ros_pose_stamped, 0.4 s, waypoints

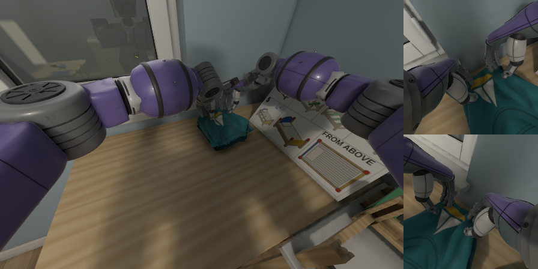R 681 -226 869, -12 21 -97, 88 48 0, 23, tips 15 28 125, 21 66 126, 4 66 125, -12 67 121. L 651 -142 869, 3 -24 -97, -99 -15 0, 23, tips 15 -28 124, 21 -65 125, 4 -66 126, -12 -66 121. Base. Head -12 42. Camera 201 -17 1186, 72 -15 -67, -20 -98 0
right_pose: {position: {x: 0.6814, y: -0.2262, z: 0.8692}, orientation: {x: -0.506, y: -0.854, z: -0.062, w: 0.107}}
right_gripper: {position: 0.0231}
right_thumb: {thumb_x: 0.0149, thumb_y: 0.0279, thumb_z: 0.1246}
right_index: {index_x: 0.0209, index_y: 0.0658, index_z: 0.1256}
right_middle: {middle_x: 0.0037, middle_y: 0.0662, middle_z: 0.1250}
right_ring: {ring_x: -0.0125, ring_y: 0.0666, ring_z: 0.1214}
left_pose: {position: {x: 0.6508, y: -0.1422, z: 0.8690}, orientation: {x: 0.753, y: -0.646, z: 0.092, w: 0.081}}
left_gripper: {position: 0.0230}
left_thumb: {thumb_x: 0.0151, thumb_y: -0.0277, thumb_z: 0.1241}
left_index: {index_x: 0.0212, index_y: -0.0654, index_z: 0.1251}
left_middle: {middle_x: 0.0042, middle_y: -0.0659, middle_z: 0.1255}
left_ring: {ring_x: -0.0122, ring_y: -0.0660, ring_z: 0.1214}
base: {forward: 0.0000, left: 0.0000, turn_left: 0.000}
head: {pan: -0.201, tilt: 0.740}

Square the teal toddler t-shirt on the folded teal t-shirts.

right_pose: {position: {x: 0.6828, y: -0.2304, z: 0.8513}, orientation: {x: -0.506, y: -0.854, z: -0.062, w: 0.107}}
right_thumb: {thumb_x: 0.0152, thumb_y: 0.0271, thumb_z: 0.1249}
right_index: {index_x: 0.0213, index_y: 0.0666, index_z: 0.1252}
right_middle: {middle_x: 0.0037, middle_y: 0.0661, middle_z: 0.1251}
right_ring: {ring_x: -0.0126, ring_y: 0.0659, ring_z: 0.1214}
left_pose: {position: {x: 0.6488, y: -0.1364, z: 0.8516}, orientation: {x: 0.753, y: -0.646, z: 0.092, w: 0.080}}
left_thumb: {thumb_x: 0.0153, thumb_y: -0.0274, thumb_z: 0.1242}
left_index: {index_x: 0.0209, index_y: -0.0660, index_z: 0.1255}
left_middle: {middle_x: 0.0042, middle_y: -0.0658, middle_z: 0.1256}
left_ring: {ring_x: -0.0120, ring_y: -0.0664, ring_z: 0.1215}
base: {forward: 0.0001, left: 0.0000, turn_left: 0.000}
